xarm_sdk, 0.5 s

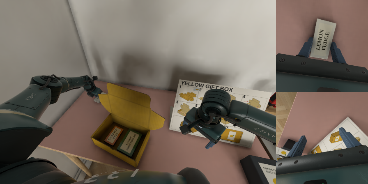R 410 -89 185, 12 -7 -99, 48 88 0, 92. L 563 553 21, 35 -2 -94, -4 -100 0, 49. Base. Head 24 41. Camera 107 34 614, 69 30 -66, 40 -92 0
right.set_servo_cartesian([409.6, -88.6, 185.0, -179.8, 8.0, 151.3])
right.set_gripper_position(713)
left.set_servo_cartesian([563.0, 553.2, 21.1, 179.9, -20.3, -2.5])
left.set_gripper_position(381)
base.move(0.0, 0.0, 0.0)
head.move(23.5, 40.9)

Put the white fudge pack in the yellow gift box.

right.set_servo_cartesian([409.8, -88.6, 185.1, -179.8, 8.0, 151.3])
left.set_servo_cartesian([551.1, 553.8, 68.1, 179.9, -20.2, -2.5])
left.set_gripper_position(334)
